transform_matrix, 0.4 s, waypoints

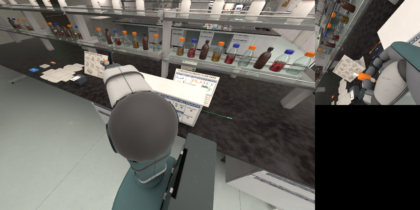R 490 -319 1333, 99 -13 5, -8 -82 -56, 1, tips 15 36 105, 18 58 107, 6 46 63. Base. Head -66 46. Camera -27 99 1595, 29 -64 -72, -91 -41 0
matrix: -0.115 -0.079 0.990 0.490 -0.553 -0.823 -0.130 -0.319 0.825 -0.562 0.051 1.333; gripper: 0.001; thumb: 0.015 0.036 0.105; index: 0.018 0.058 0.107; middle: 0.006 0.046 0.063
base: 0.000 0.000 0.000
head: -1.149 0.798

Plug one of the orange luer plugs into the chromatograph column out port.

matrix: -0.114 -0.078 0.990 0.489 -0.553 -0.823 -0.129 -0.318 0.825 -0.562 0.051 1.333; gripper: 0.000; thumb: 0.016 0.043 0.102; index: 0.019 0.053 0.104
base: -0.017 0.000 0.000
head: -1.147 0.798
